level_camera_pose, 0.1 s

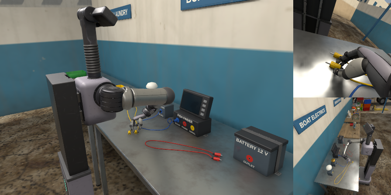R -95 598 1176, -15 91 -39, -99 -11 12, 13, tips 13 26 105, 20 50 106, 5 53 105, -8 34 55. Base. Camera 1433, -1 31 95, 100 5 0
R476650544485591461401489512013t500500500i500500500m500500500r500500500 B500500500

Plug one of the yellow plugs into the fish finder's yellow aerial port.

R476650544485591461401489512000t502522492i498492496m499490496r500500498
